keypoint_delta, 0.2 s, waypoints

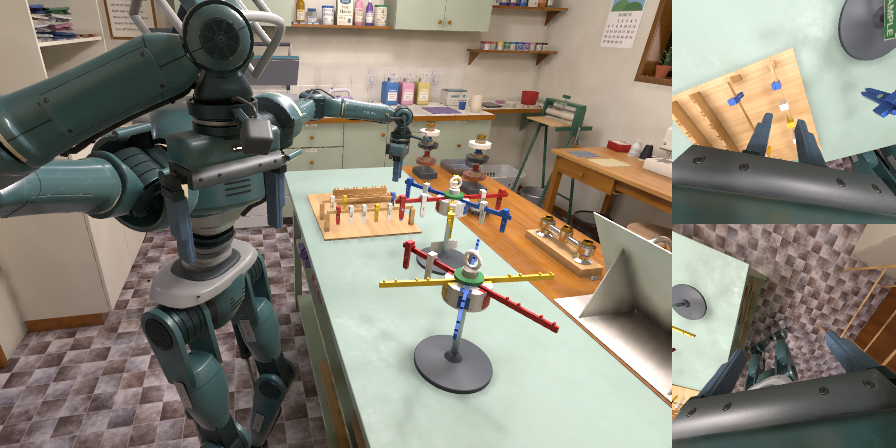R -114 221 427, 0 100 0, -69 0 -72, 110. L 225 468 1362, -1 100 -1, -35 -1 -94, 32. Base. Camera 1511, 1 44 90, 100 -3 0

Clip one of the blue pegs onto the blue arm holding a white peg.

R500500500 L504541549516501499486499505
